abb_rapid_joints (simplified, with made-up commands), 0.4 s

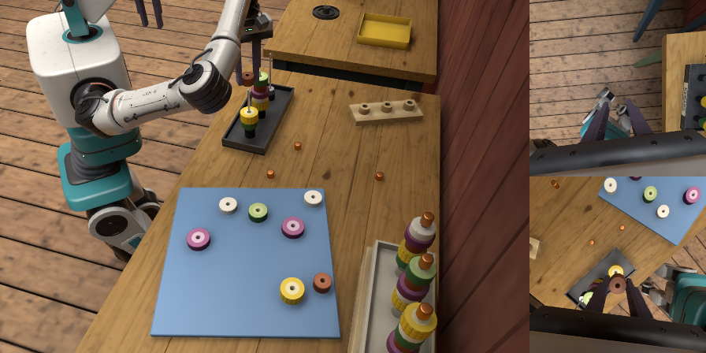R joints 122 40 -92 91 -65 108 -32, 441 -210 230, -1 -1 -100, -100 7 0, 37. L joints 139 50 -93 121 -45 103 -54, 283 193 239, 1 0 -100, 79 -62 1, 40. Torso joints 380. Base. Camera 76 -1103 870, 29 62 -73, 91 -42 0
T_ROB_R: MoveAbsJ [122.2,40.4,-92.3,90.7,-64.6,108.4,-32.0], v10, fine, tool0;
T_ROB_R: g_MoveTo 36.9;
T_ROB_L: MoveAbsJ [139.4,50.4,-93.4,120.5,-45.3,102.9,-53.7], v10, fine, tool0;
T_ROB_L: g_MoveTo 40.3;
Set_torso [379.7];
Set_base [0.0,0.0,0.0];

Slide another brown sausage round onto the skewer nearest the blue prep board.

T_ROB_R: MoveAbsJ [122.8,39.1,-95.2,91.1,-63.9,104.8,-31.8], v50, fine, tool0;
T_ROB_R: g_MoveTo 35.4;
T_ROB_L: MoveAbsJ [139.4,50.6,-93.4,120.6,-45.3,102.8,-53.8], v10, fine, tool0;
Set_base [0.0,-0.1,0.0];
